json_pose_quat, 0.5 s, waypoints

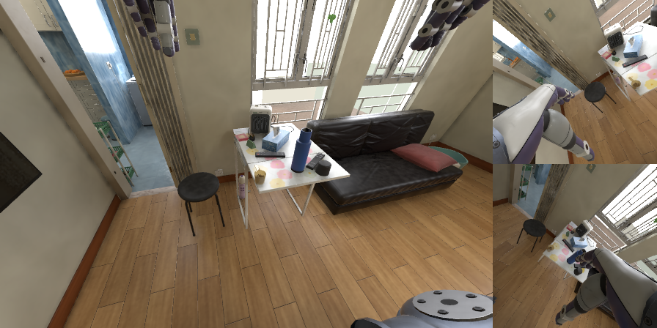R 279 -356 1356, 0 0 -100, 100 0 0, 96, tips 15 -12 123, 21 106 124, 4 106 125, -13 107 122, -28 104 102. L 484 -8 1349, 0 0 -100, -100 0 0, 96, tips 15 12 123, 21 -106 124, 4 -106 125, -13 -107 122, -28 -104 102. Camera 132 -28 1357, 76 -24 -61, -30 -95 0
{"right": {"position": [0.279, -0.356, 1.356], "rotation": [0.001, -0.707, -0.707, -0.001], "gripper": 0.096, "thumb": [0.015, -0.012, 0.123], "index": [0.021, 0.106, 0.124], "middle": [0.004, 0.106, 0.125], "ring": [-0.013, 0.107, 0.122], "little": [-0.028, 0.104, 0.102]}, "left": {"position": [0.484, -0.008, 1.349], "rotation": [0.001, -0.707, 0.707, 0.000], "gripper": 0.096, "thumb": [0.015, 0.012, 0.123], "index": [0.021, -0.106, 0.124], "middle": [0.004, -0.106, 0.125], "ring": [-0.013, -0.107, 0.122], "little": [-0.028, -0.104, 0.102]}}

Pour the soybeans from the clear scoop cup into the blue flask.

{"right": {"position": [0.328, -0.311, 1.356], "rotation": [0.000, -0.655, -0.756, 0.000]}, "left": {"position": [0.481, 0.063, 1.349], "rotation": [0.000, -0.756, 0.655, 0.000]}}
